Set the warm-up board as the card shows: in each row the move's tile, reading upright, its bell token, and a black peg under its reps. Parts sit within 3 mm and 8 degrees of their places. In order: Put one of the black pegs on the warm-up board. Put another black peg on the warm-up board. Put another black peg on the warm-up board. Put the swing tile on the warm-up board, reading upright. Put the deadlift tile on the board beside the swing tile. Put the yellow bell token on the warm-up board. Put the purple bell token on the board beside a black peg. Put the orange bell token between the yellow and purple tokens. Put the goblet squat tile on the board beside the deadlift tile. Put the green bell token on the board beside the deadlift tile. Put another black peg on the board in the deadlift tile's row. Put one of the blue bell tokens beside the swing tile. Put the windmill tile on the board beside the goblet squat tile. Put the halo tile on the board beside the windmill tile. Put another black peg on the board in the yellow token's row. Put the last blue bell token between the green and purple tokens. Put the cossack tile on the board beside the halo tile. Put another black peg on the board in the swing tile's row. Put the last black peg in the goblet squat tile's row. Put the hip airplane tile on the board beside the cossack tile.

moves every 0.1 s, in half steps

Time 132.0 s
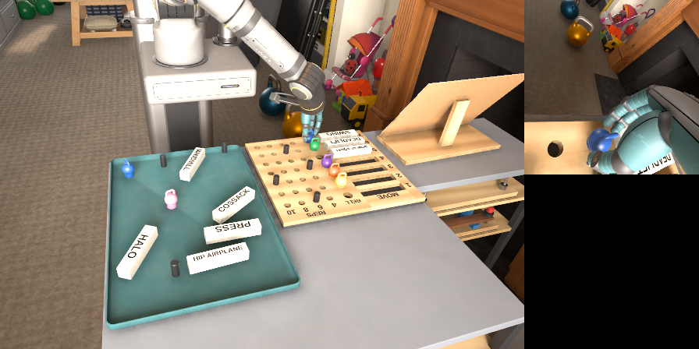C537 R539626468499600500547501588032t512517605i518562606m503562605e469531446

R486410496502506499500
R450414479502526499500
R407430460502548499500
R369454444500566500500
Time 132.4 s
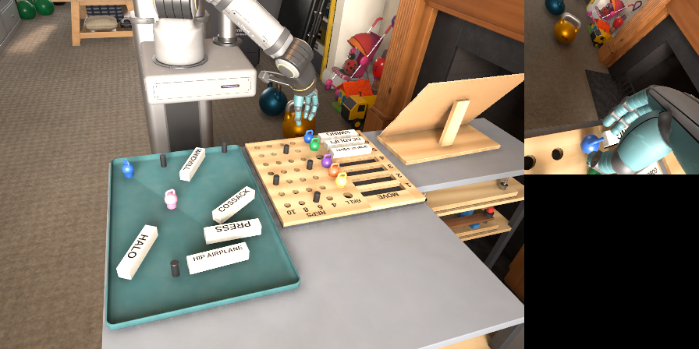C537 R531613464500600500560500580032t512517605i518562606m503562605e459520448

R349472440500574500500
R342486437500578500500
R340494436500580500500
R339502434500582500500
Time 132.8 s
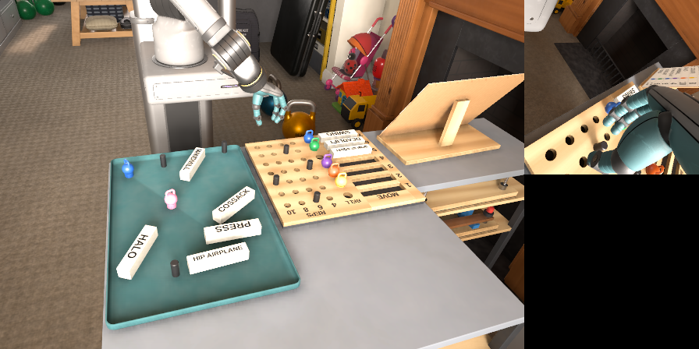C537 R507610455500600500587500549032t512517605i518562606m503562605e435511457

R339506434500582500500
R340512436501580502500
R344518437501578502500
R356526442501572502500
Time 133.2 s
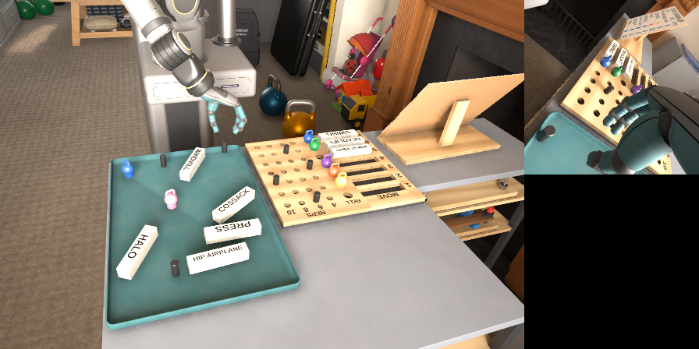C537 R483612444500600500600500508032t512517605i518562606m503562605e417508470

R375534449500564500500
R403540461500550500500
R431542472498534501500
R462532484499520502500
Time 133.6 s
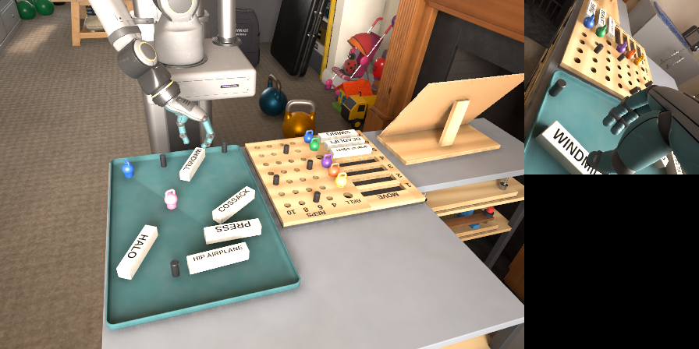C537 R468618439501600500598499481032t512517605i518562606m503562605e407511477

hold
hold
R499502498
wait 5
R501500498
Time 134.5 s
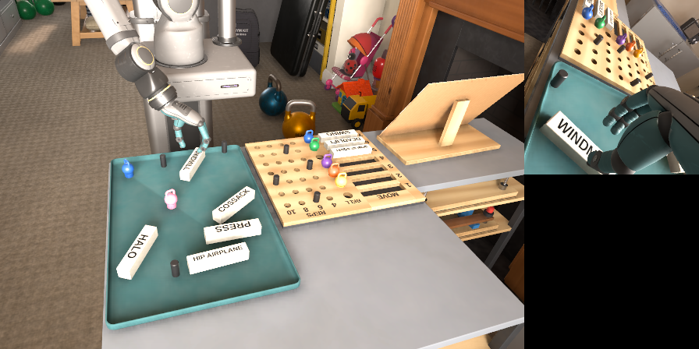C537 R466620438500600500598500479032t512517605i518562606m503562605e406513477

hold
hold
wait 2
R500510500
R500524500501500498500
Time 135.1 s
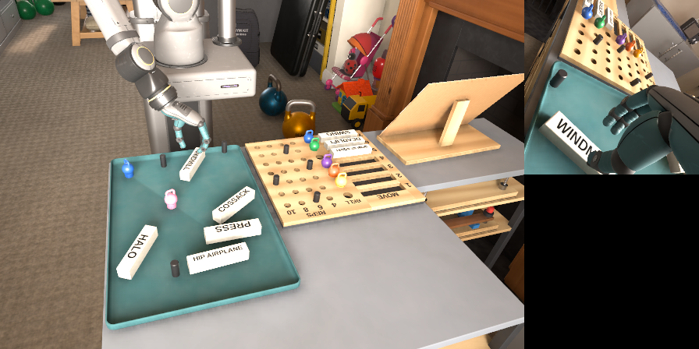C537 R467620438500600500598500479032t512517605i518562606m503562605e406513476

R500538500
R500546500
R501544502
R500536500t501504500i500496500m500497500
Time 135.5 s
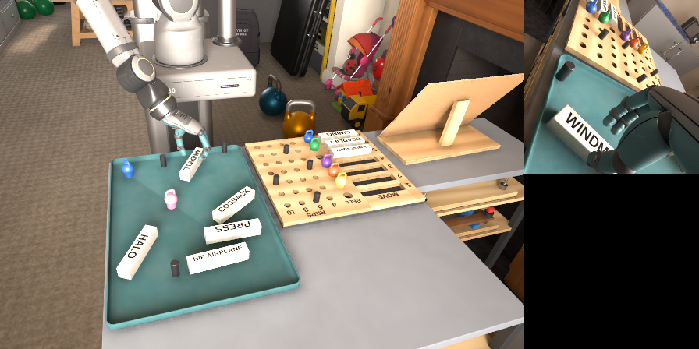C537 R467627438501600500598499479032t512517605i518562606m503562605e404518473

R500524500t501506500i500494500m500495500
R500514500i500494500m500495500
R500508500t500505500i500494500m500495500
Rt500502500i500494500m500495500
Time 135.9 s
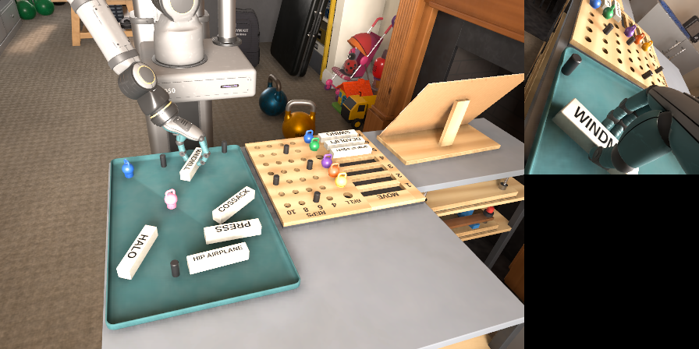C537 R467630438501600500598499479022t513522605i518556606m503557605e404521471

Rt500500499i500498500m500499500
Rt500506498i500496498m500499499
Rt501511497i500494498m500498499
Rt501514496i500492497m500497498
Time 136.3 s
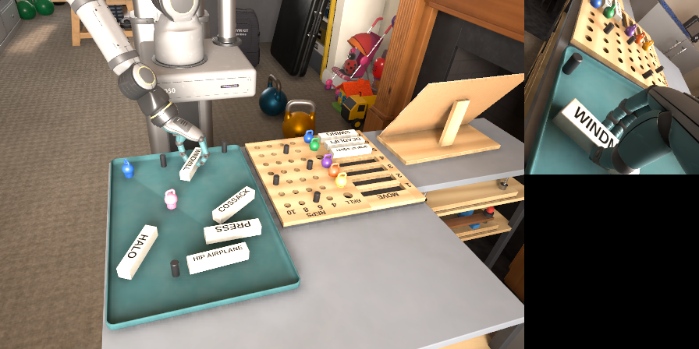C537 R466630438501600500598499479020t513522604i518555605m503556605e403521471

R502496499t501513497
R506482500
R516466499500504500500i499492498
R540448503500512500500
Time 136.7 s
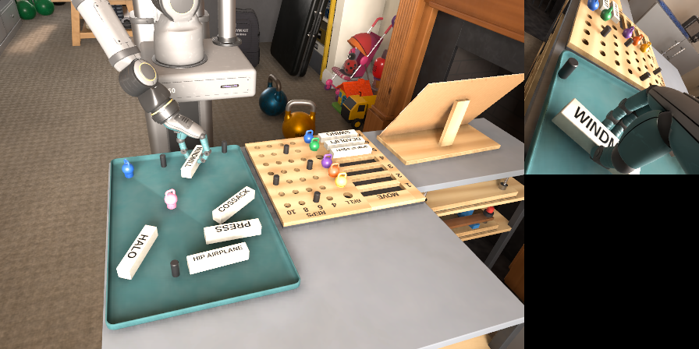C537 R468627438501600500597499478020t513523604i518555605m503556605e404520472

R568440505500520500500
R599440505500530500500
R621448502500536500500
R636458502500540500500
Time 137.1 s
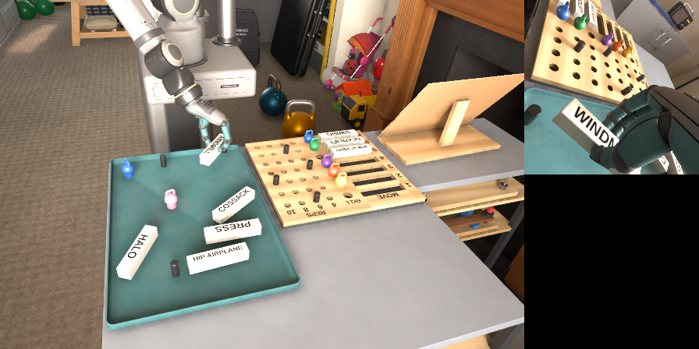C537 R483618438500600500593500463020t513523604i518555605m503556605e413511470

R643464504500540500500e610468447
R646472514500542500500
R645476520500544500500
R646482522500544500500
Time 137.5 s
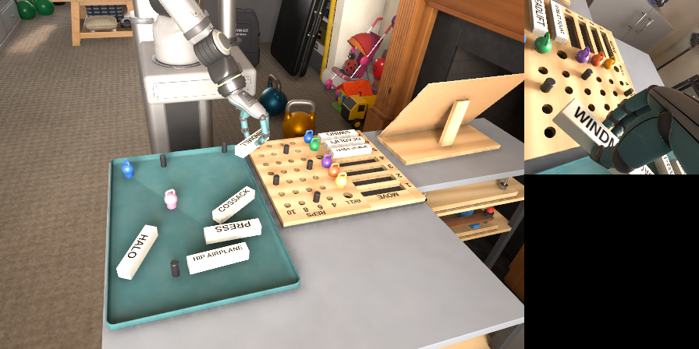C537 R505614440500600500582500443020t513523604i518555605m503556605e431506462

R647484520499544498500e635506463
R649488517499544498500e631522464
R648492515499544498500e630536467
R648496515500544500500e631548470
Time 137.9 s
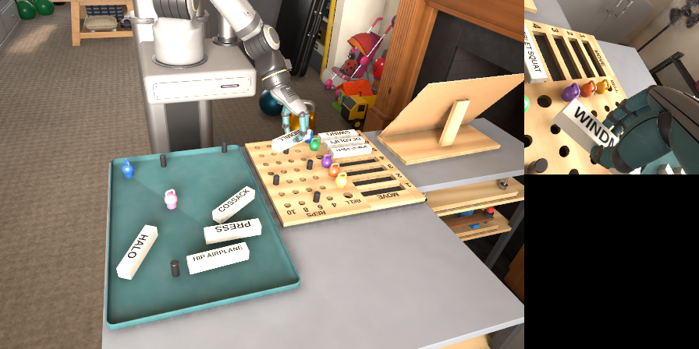C537 R528612442501600500566500425020t513523604i518555605m503556605e452508457

R649498517500544500500e633558478
R649502517500544500500e634568488
R648506515500544500500e634576501
R644514515500542500500
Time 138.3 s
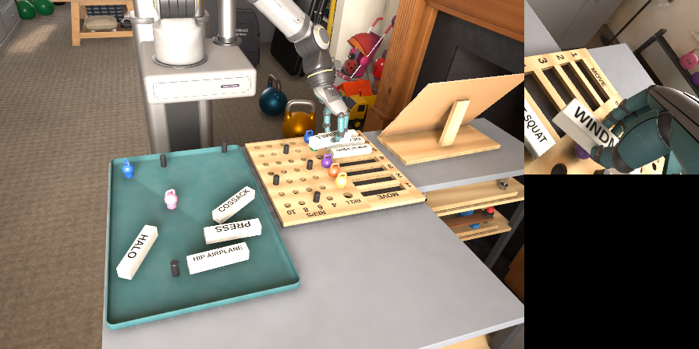C537 R552613444500600500546500411020t513523604i518555605m503556605e472518454

R635522515500540500500
R605536511500532500500
R573548508500522500500
R538548503
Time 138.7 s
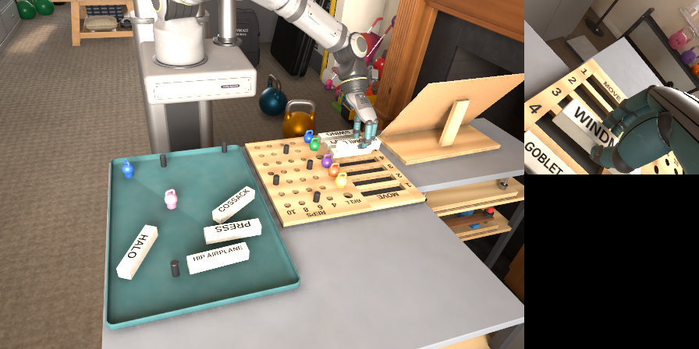C537 R568619446499600501530501405020t513523604i518555605m503556605e490530458

R517538501
R506522498
R502510499499500498500
R499502498
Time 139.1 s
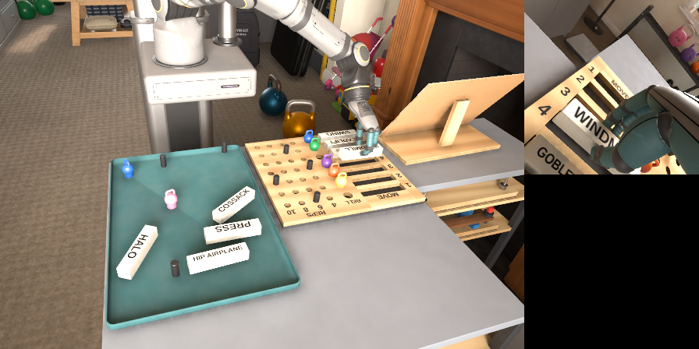C537 R570623446500600500529500404020t513523604i518555605m503556605e493535459

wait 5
R498498501
hold
hold
R496504499499502496500
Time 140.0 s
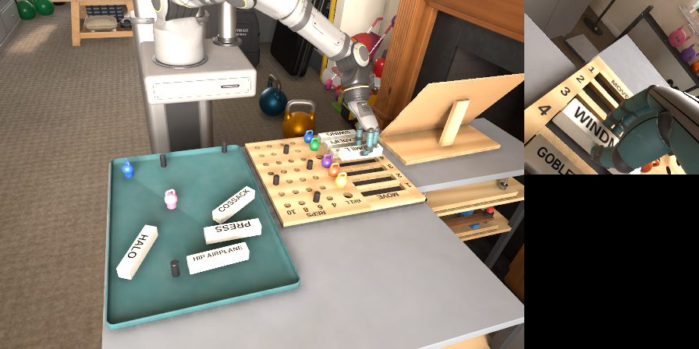C537 R570623447500600500529500404020t513523604i518555605m503556605e493535459

R496512499498504494500
R496516499
R496518501
R498514501
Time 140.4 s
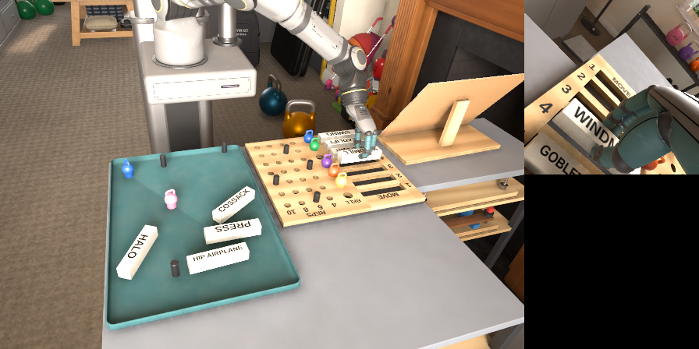C537 R569625447502600499528499404020t513523604i518555605m503556605e494535459

R498512501
R498508499
R498508499
R498508499
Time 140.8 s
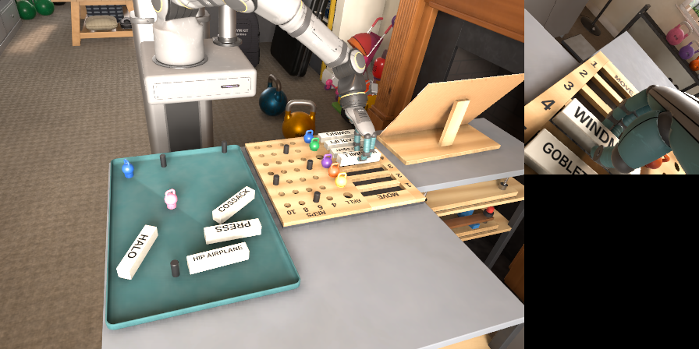C537 R569627446502600499527499404020t513523604i518555605m503556605e494537459

R500508500
hold
hold
hold
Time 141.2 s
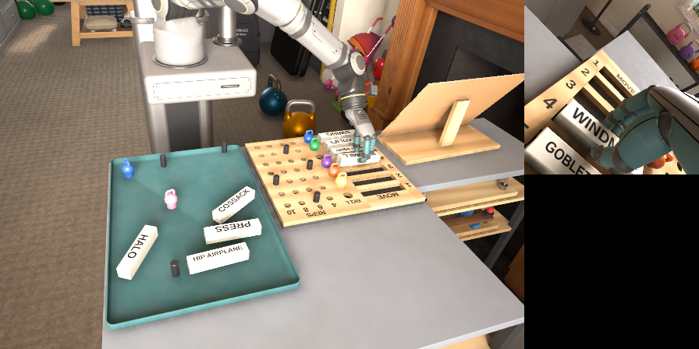C537 R569628447502600499527499404020t513523604i518555606m503556605e494537459

hold
R498490499
R498482499t502511497i499491497m501497500
R498474499
R498470501
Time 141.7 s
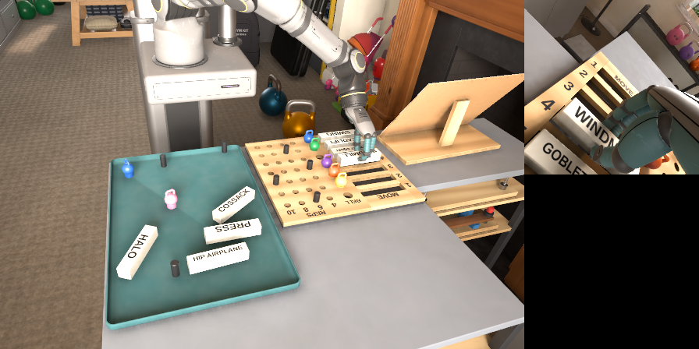C537 R569626447502600499528499404020t513523604i517555605m504556605e494536459

R498476501
hold
hold
R499496498
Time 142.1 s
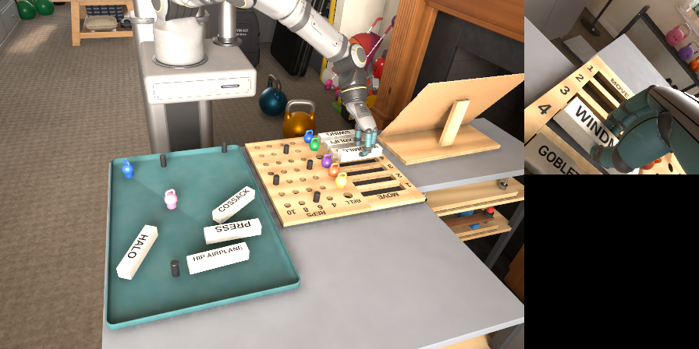C537 R569623447502600499527499404019t513523604i517555605m504556605e493534459

hold
hold
R499502498499496502500
R499506498498494507500
R499512498498494507500
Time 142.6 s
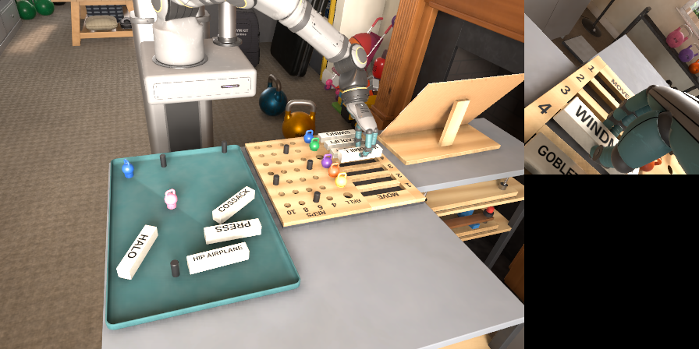C537 R569624446500600499529499404019t513523604i517555605m504556605e493535459

R500514500
R500514500
R498512501
R499510498
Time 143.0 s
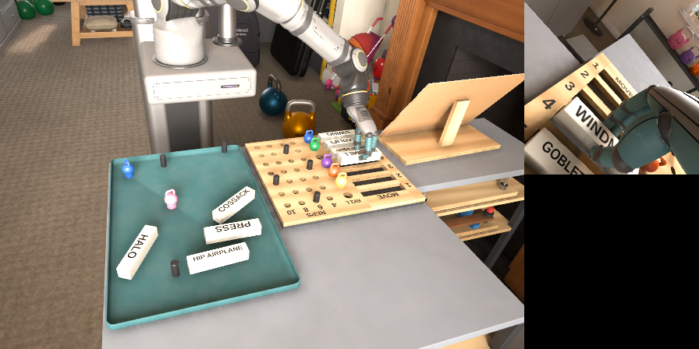C537 R569626447499600498530499405019t513523604i517555605m504556605e495536459

R498508499
R499508498
R498508501
hold
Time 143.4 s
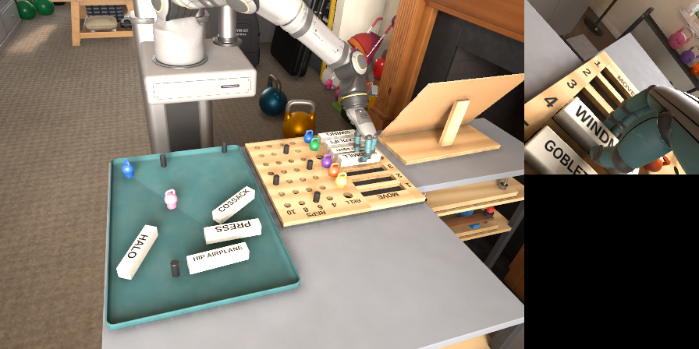C537 R569628446499600498530499405019t513523604i517555605m504556605e495537459

hold
hold
hold
Rt500506499i500495499m500498500
Rt501500500i500499500m500499500
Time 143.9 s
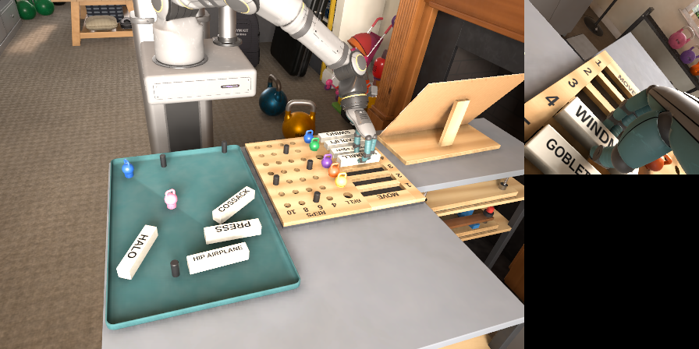C537 R569628447499600498530499405020t513523604i517555605m504556606e495537459

Rt500499500i500501500m500501500
Rt500499500i500502500m500502500
Rt500498500i500502500m500503500
Rt500498500i500503500m500503500
